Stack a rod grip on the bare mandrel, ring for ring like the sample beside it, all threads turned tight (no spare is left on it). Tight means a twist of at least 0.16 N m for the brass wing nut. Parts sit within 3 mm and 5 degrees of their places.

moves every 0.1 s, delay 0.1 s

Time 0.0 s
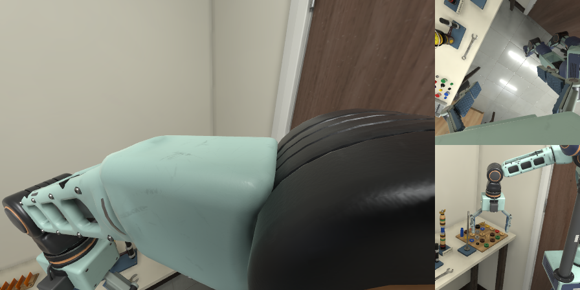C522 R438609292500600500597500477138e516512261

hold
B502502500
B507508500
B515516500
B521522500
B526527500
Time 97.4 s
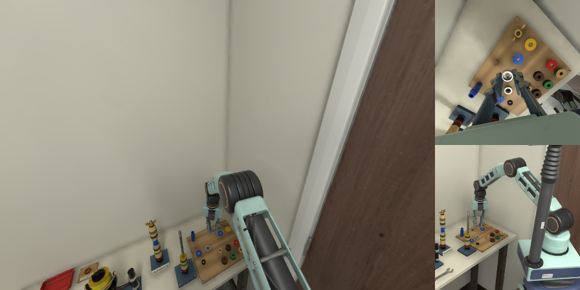C522 R495677392500600500599500486027e514556322

R500449500500497499500
R496449498499496499500
R492449495499496500500
R489451491500496500500
R485453487500496500500
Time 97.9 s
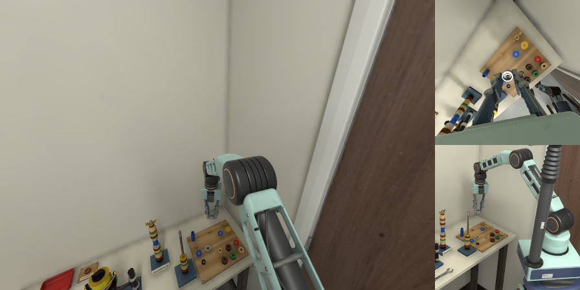C522 R492649390500600501600500493027e516542313

R478457482499496500500
R474462478499496500500
R471468474500496500500
R469473469500496500500
R469480465499496500500
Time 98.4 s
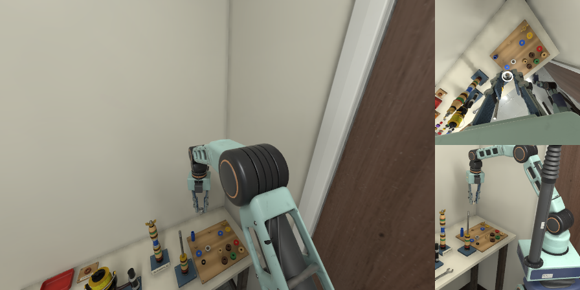C522 R477629377500600501600500501027e513531301

R470486461499496500500
R473491456499496500500
R478495456500496500500
R485499462500497500500
R490501470499498500500
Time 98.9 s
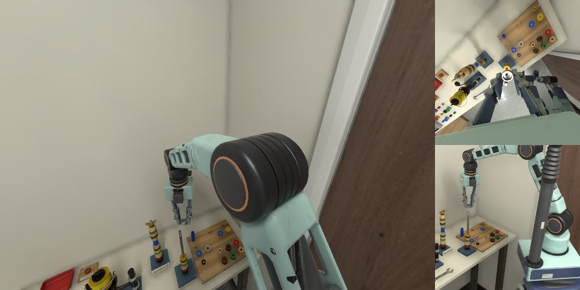C522 R464624355500600501600500508027e512522287

R495501484
R498501495499499500500
hold
hold
R500500501500500500506
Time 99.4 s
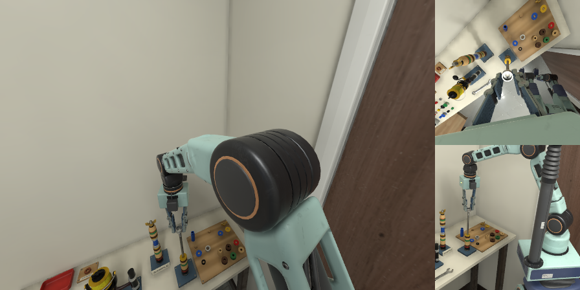C522 R463625351500600500600500510027e512521285

R500502501
R501503500
R501504500
R500505500
R500506500
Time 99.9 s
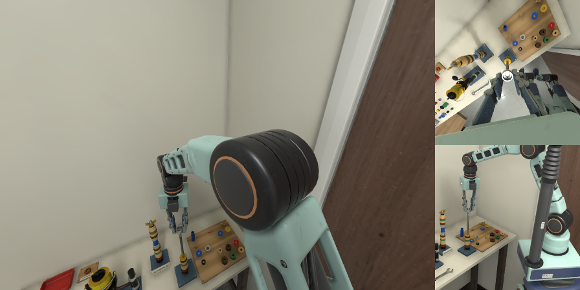C522 R463626351500600500600500510027e511522286

hold
R500501500
hold
hold
R500513500498500500500
R500528501495500499500
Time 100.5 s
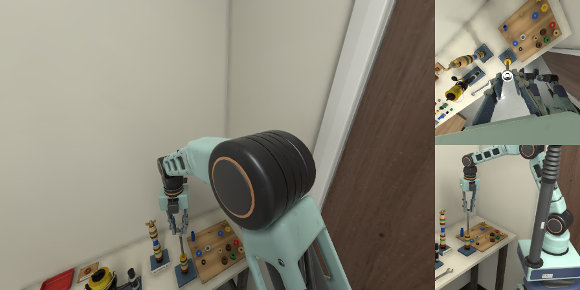C522 R463628351500600500600500510027e511523287

R499541502490500499500
R499547503487500499500
R500550503486500499500
R500549502487500499500
R500544501489500499500
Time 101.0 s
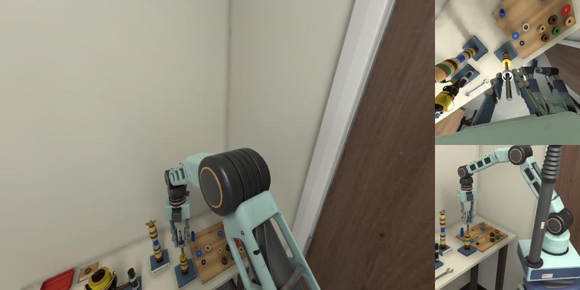C522 R463652352502598478600500510027e504541306

R500535501492500500500
R500521501
R500509500500500500511
hold
hold
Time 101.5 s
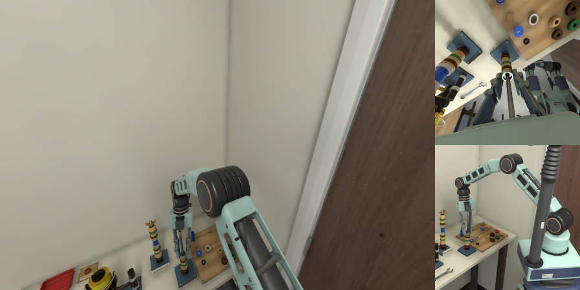C522 R463665352503595469600500510029e502550313

hold
hold
hold
R498498515501501500500
R498498530503501500493
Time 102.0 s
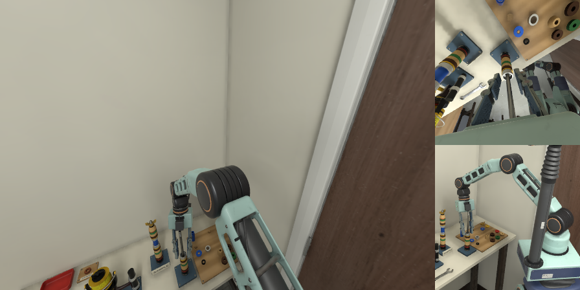C522 R462665355503595470600500509038e502551314

R501505542507500501500
R504512548511500501500
R507517551514500502500
R508521550516500502500
R508519542515500501500
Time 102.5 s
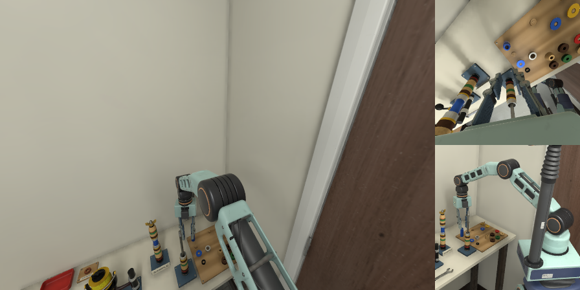C522 R465671380501599489600500509031e501560319

R506514531511500501500
R503508517507500501500
R502503506
hold
hold
